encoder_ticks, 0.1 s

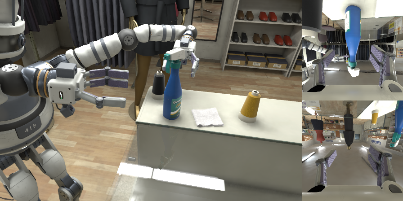R joints 141 31 90 117 -139 -54 82, 493 46 254, 83 55 -11, -55 83 0, 89. L joints 146 44 -11 29 54 -115 -103, 471 404 156, 25 -92 -31, 97 26 0, 97. Torso joints 391. Camera 766 -275 507, -43 71 -56, 85 53 2
3657,2404,3077,3382,463,1438,2986,89,3711,2549,1918,2378,2667,739,882,97,391

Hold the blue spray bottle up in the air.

3656,2404,3077,3382,463,1437,2986,89,3722,2546,1912,2397,2662,748,873,97,391
